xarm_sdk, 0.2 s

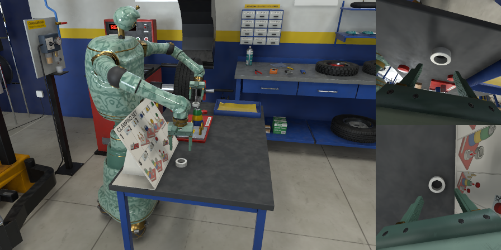R 515 -450 89, -1 0 -100, -98 -18 1, 76. L 425 340 58, 1 -58 -82, 100 1 0, 76. Base. Camera 810 -1551 723, -21 89 -41, 97 23 -1
right.set_servo_cartesian([514.6, -449.7, 88.7, 179.2, -0.1, -79.8])
right.set_gripper_position(590)
left.set_servo_cartesian([425.3, 339.5, 58.0, 179.7, 35.1, 90.4])
left.set_gripper_position(587)
base.move(0.0, 0.0, 0.0)

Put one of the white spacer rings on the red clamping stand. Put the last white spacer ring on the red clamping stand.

right.set_servo_cartesian([515.2, -467.0, 78.6, 179.5, -0.8, -79.1])
left.set_servo_cartesian([425.8, 339.3, 55.7, 179.6, 35.1, 90.3])
base.move(0.0, 0.2, 0.0)
